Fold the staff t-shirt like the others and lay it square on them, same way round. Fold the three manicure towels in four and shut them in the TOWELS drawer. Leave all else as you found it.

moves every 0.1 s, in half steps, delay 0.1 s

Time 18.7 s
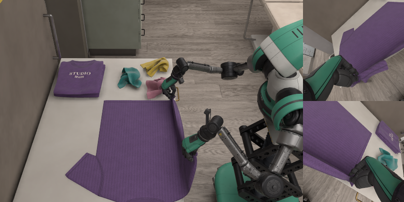C542 R530820616526597500403526500000t513539624i521551626m501551625r487547621l472549609e614797645 L545797491513599500599487500000t515463625i522450626m504451626r488453622l472451609e619793448

R525500502 B512500500
R527498501 B514500500
R529500501 B515500500
R529500499 B515500500
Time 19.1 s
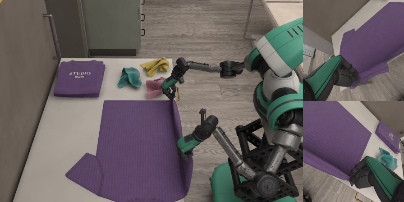C542 R530820616526597500403526500000t513539624i521551626m501551625r487547621l472549609e613798648 L539797492513599500599487500000t515463625i522450626m504451626r488453622l472451609e614793448

R531500500 B516500500
R533498500 B517500500
R533498500 B517500500
R533500500 B516500500
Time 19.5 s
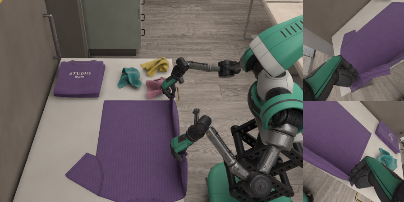C542 R530820616526597500403526500000t513539624i521551626m501551625r487547621l472549609e611799651 L532797492513599500599487500000t515463625i522450626m504451626r488453622l472451609e607793448

R535500501 B516500500
R535500501 B517500500
R533500500 B516500500
R529500501 B515500500
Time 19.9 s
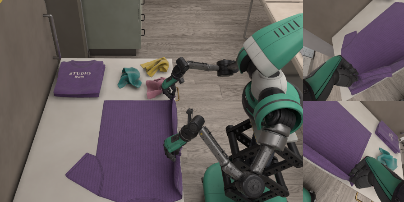C542 R530820616526597500403526500000t513539624i521551626m501551625r487547621l472549609e610799654 L525796492513599500599487500000t515463625i522450626m504451626r488454622l472451609e600793449

R529500501 B515500500
R529498501498500500500 B514500500
R525498500 B512500500
R522500498 B511500500
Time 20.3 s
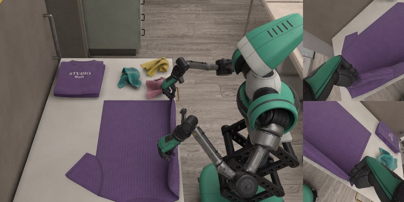C542 R530820616526597500403526500000t513539624i521551626m501551625r487547621l472549609e609799656 L519797492513599500599487500000t515463625i522450626m504451626r488453622l472451609e593793449

R521498501 B510500500
R516498500 B509500500
R515500500 B507500500
R511500501 B506500500
